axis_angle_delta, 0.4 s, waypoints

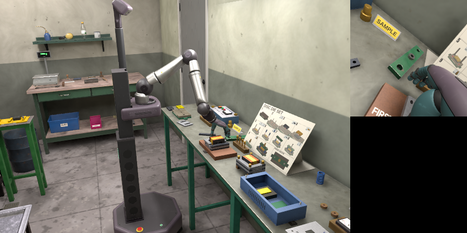R 494 -231 910, 1 3 -100, 100 4 2, 89, tips 17 -5 125, 21 99 126, 4 99 125, -13 99 122, -27 98 105. Base. Camera -168 -1754 1625, 22 92 -33, 97 -25 -4

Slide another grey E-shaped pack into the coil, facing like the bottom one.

position: 0.1 -1.9 0.0; rotation: 0.13 -0.57 0.81 0.1; thumb: -0.2 0.0 0.0; index: 0.0 0.0 0.0; middle: 0.0 0.1 0.0; ring: 0.0 0.0 0.0; little: 0.0 0.0 0.0
base: 0.0 0.0 0.0
